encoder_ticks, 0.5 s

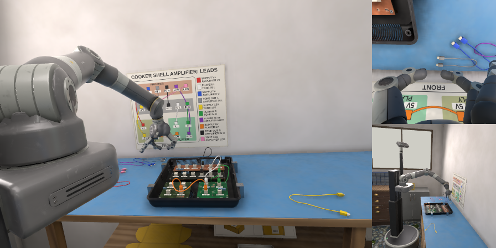R joints -45 71 -45 70 -105 -51 72, 773 264 82, 28 9 -96, -33 94 0, 29, tips 0 -28 158, 30 125 157, 0 25 160, -30 125 157. Torso joints 886. Base. Camera -128 -424 437, 85 50 -19, 49 -87 -8
1541,2857,1540,2843,848,1471,2863,29,0,-28,158,30,125,157,0,25,160,-30,125,157,886,0,0,2048

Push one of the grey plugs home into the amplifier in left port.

1625,2921,1600,2700,876,1387,2919,30,0,-28,158,30,125,157,0,26,160,-30,125,157,886,0,0,2048
